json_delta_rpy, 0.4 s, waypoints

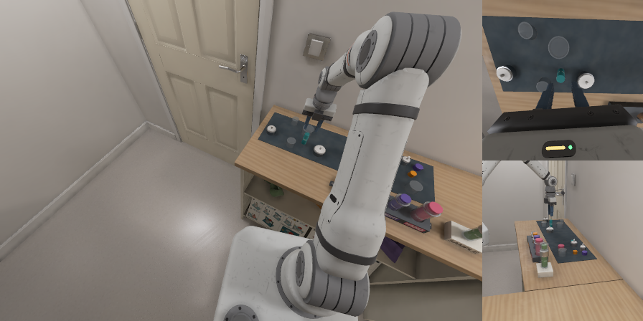R 622 4 973, 0 0 -100, -15 -99 0, 35. Base. Camera -7 166 1568, 55 12 -83, 22 -98 0

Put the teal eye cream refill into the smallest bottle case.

{"arm": {"position": {"x": 3.4, "y": 3.9, "z": -15.6}, "rotation": {"roll": 0.3, "pitch": -0.1, "yaw": 0.2}}, "base": {"forward": 0.4, "left": 0.0, "turn_left": 0.0}}
